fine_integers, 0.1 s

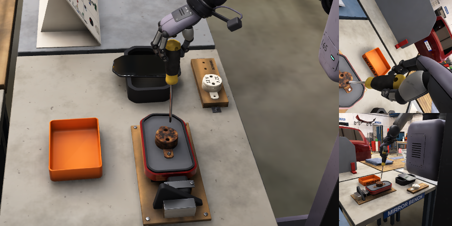R 449 -70 276, 4 -9 -100, 99 12 3, 26, tips 11 17 104, 21 55 105, 5 56 105, -8 36 46. Base. Camera 665 871 969, -17 -73 -67, -98 18 6
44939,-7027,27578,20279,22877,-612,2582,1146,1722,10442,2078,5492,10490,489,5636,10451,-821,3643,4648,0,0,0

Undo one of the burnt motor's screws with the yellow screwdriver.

45688,-7054,27521,22211,18954,-3243,1081,1557,4529,9539,1851,4188,10027,455,4428,9965,-819,3647,4640,4,0,2
